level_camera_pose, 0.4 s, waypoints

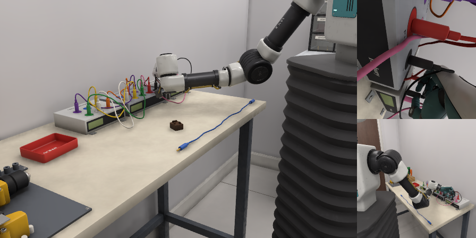R -30 320 1407, 51 44 74, -81 -6 59, 3, tips 17 33 106, 18 60 108, 7 43 73, -10 41 63, -21 38 57. Base. Camera 390, 0 33 94, 100 1 0
R492580602551544574419494559003t500500500i500500500m500500500r500500500l500500500 B500500500

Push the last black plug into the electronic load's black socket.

R492576602551543574419494559005t502498500m500500502r500500503l500501502
